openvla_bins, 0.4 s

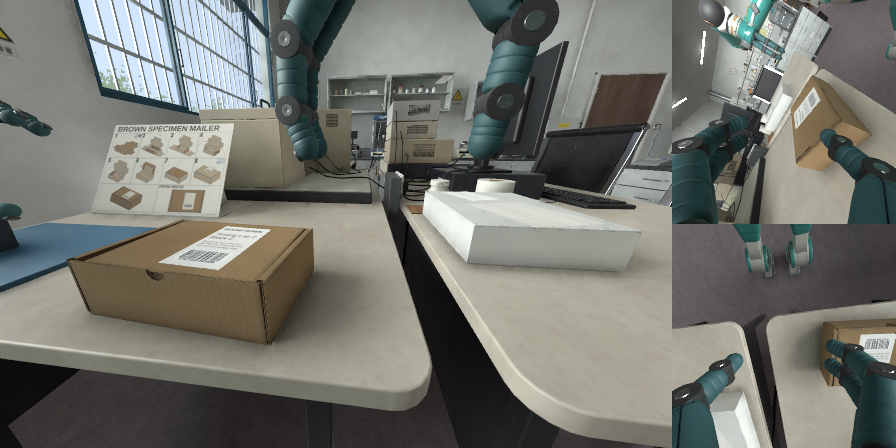R 36 -57 142, 1 95 32, -98 -6 19, 90, tips 0 -54 145, 12 53 147, -12 53 147. L -349 -62 240, 99 11 13, -10 99 -8, 80, tips 0 49 146, 12 -48 147, -12 -48 147. Base. Head 7 18. Camera 187, 0 -95 -31

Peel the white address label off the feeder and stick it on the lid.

done
